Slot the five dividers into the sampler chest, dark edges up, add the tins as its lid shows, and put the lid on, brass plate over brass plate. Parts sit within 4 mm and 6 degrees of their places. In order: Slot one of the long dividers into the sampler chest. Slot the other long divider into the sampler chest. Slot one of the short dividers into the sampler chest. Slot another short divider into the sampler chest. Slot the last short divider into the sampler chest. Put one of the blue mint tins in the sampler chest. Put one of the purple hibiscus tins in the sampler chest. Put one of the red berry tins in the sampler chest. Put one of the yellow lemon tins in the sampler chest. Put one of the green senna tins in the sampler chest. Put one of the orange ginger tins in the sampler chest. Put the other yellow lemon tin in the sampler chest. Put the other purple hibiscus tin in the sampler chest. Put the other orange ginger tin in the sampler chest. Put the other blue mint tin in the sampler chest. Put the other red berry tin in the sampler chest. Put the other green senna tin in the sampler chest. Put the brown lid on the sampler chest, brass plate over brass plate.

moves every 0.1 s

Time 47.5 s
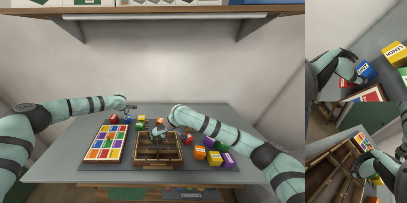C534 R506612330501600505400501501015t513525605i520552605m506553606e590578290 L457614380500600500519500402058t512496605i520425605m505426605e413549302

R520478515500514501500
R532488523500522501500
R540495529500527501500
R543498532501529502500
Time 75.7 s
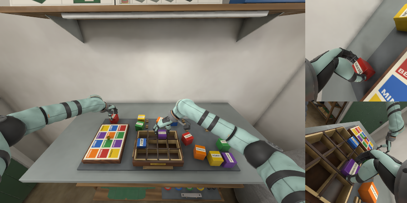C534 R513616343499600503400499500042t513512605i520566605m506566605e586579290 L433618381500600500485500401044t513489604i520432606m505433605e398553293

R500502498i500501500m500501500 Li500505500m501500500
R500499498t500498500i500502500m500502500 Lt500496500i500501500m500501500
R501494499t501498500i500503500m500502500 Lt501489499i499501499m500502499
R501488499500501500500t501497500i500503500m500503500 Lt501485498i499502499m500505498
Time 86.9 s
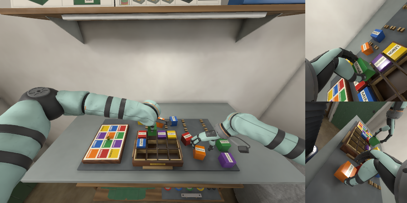C534 R558614320500600500403500525058t513504605i520574605m505575605e625571258 L499602343500600500499500400041t513488604i520434606m505434605e428539305

hold
hold
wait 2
L498499499
R498499499 L498499500
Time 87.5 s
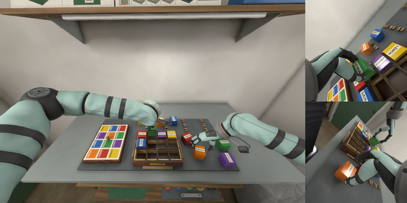C534 R558614320500600500403500525058t513504605i520574605m505575605e625571258 L499602343500600500499500400041t513488604i520434606m505434605e428539305

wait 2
R499498499
hold
R499500499 L499499499
R498503500499499500500 L499501499500501500500
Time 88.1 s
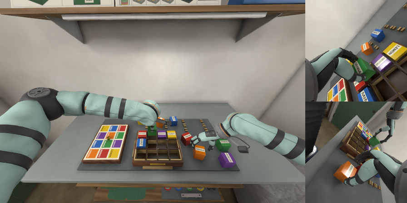C534 R558614320500600500403500525058t513504605i520574605m505575605e625571258 L499602343500600500499500400041t513488604i520434606m505434605e428539305

R498507500t500503500i500494500m500495500 L499506499500501501500
R498510499 L499513499
R499509499m500495500 L499520499
R499505499t500503500i500495500m500495500 L499524499
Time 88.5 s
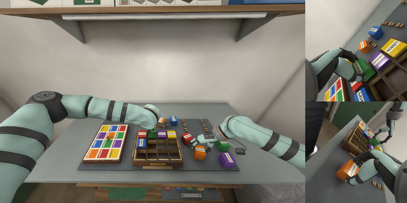C534 R558619320500600499403500524051t513506605i520569605m505570605e624573259 L499608343499600500498500400041t513488604i520434606m505434605e428543306

R499501499t500503500i500495500m500495500 L499522499500500500500t500494500i500502500m500503500
R499499499t500503500i500495500m500495500 L499517499t499500500i500501500m500501500
Rt500503500i500495500m500495500 L499510500t500501500i500499500m500499500
Rt500503500i499500500m500495500 L499504499t500501500i500498500m500498500
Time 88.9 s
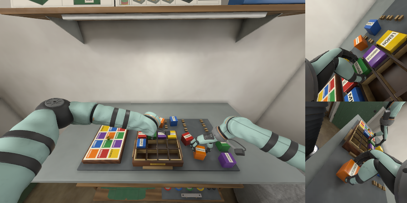C534 R558619320500600499403500524044t513508605i520564605m505565605e624574259 L499617343498600499498499400043t512490605i520434606m505434606e429548307

Rt500499500m500495500 L499497499t500502500i500497500m500497500
Rt500503500i499498500m500499500 L499492499t500502500i500497500m500496500
Rt500508500i500496500m500497499 L498486501t500505500i500495500m500494500
Rt500513499i500494499m500496498 L496483505t500505500i500494500m500494500
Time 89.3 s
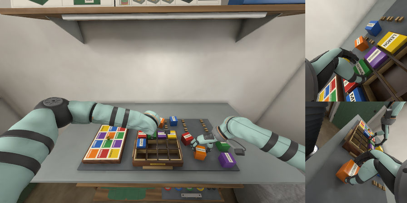C534 R558619320500600499403500524043t513508605i520563605m505563606e624574259 L499614344498600500498500400049t512492605i520430606m505430605e429547307

R499496499t500512499 L490486515
R499492499i500494499m500494498 L482493529500501499500
R497482499 L476497540
R495469499 L473499545500501499500
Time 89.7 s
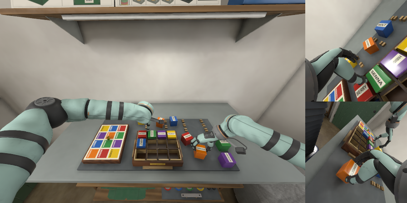C534 R557616320500600500403500524041t513509605i520563605m505563605e624572259 L493611356499600499497499400058t512496605i520425606m505426606e424547306

R486465497500497500500t501511499 L473499545
R472470495500494500500 L474499543501501500500
R459480493500491500500 L479501536501501499500
R450490492500490500500 L484506525501501499500
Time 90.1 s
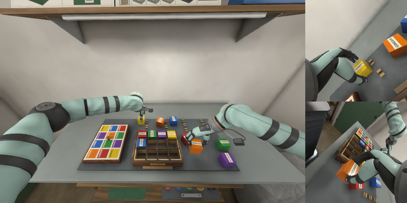C534 R546604319500600500401500516041t513509605i520563605m506563605e620568267 L483611375500600499495499400058t512496605i520425606m505426606e424551306

R450496492500490500500 L490507514
R456499493500491500500 L496503505
R468502494500493500500 L499499500
R482504496500496501500 L500499499
